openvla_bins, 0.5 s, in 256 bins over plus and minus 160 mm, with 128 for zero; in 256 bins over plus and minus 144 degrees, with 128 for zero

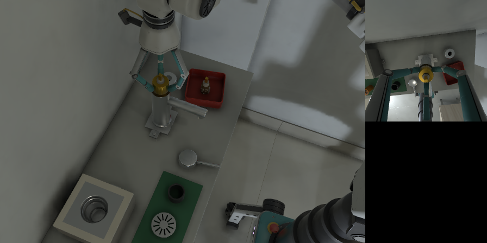R -53 -92 822, -4 50 86, 85 -44 29, 36, tips 0 -25 199, 21 12 199, -21 13 199. Base. Camera 840, 4 -50 -86

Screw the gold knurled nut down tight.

128 128 128 126 155 175 27 128 139 124 113 121 120 141 119 120 128 128 128
